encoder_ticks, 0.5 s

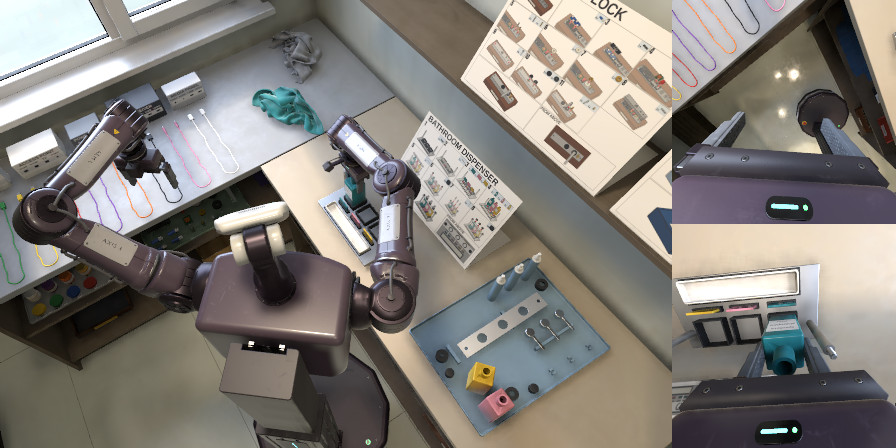R joints 95 2 -122 47 -70 25 9, 622 -78 898, 0 0 -100, 78 63 0, 51. L joints -1 136 1 104 -75 44 111, 398 444 1152, 0 0 -100, 0 -100 0, 110. Torso joints 739. Base. Camera -301 -217 2190, 50 12 -86, 13 -99 -6
3134,2067,663,2579,1257,2334,2154,51,2036,3594,2062,3236,1192,2548,3316,110,739,0,0,2048

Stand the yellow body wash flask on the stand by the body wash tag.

3134,2070,665,2585,1257,2330,2157,62,2037,3594,2062,3236,1192,2548,3316,110,739,0,0,2048
